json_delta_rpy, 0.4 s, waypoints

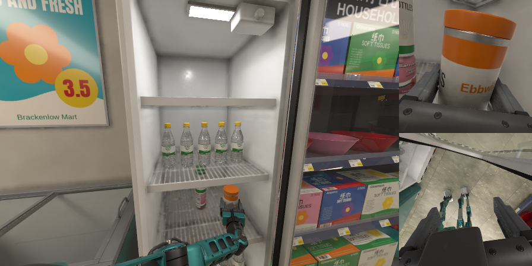R 483 -226 445, 0 0 -100, 0 -100 0, 94. L 723 275 125, 88 48 4, 48 -88 0, 78. Camera 117 53 599, 81 56 -17, 57 -82 0

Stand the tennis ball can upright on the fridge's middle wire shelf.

{"right": {"position": {"x": -0.3, "y": 0.2, "z": 0.3}}, "left": {"position": {"x": -0.9, "y": -0.5, "z": -1.0}, "rotation": {"roll": -0.1, "pitch": 0.1, "yaw": 0.0}, "grip": 1.00}}
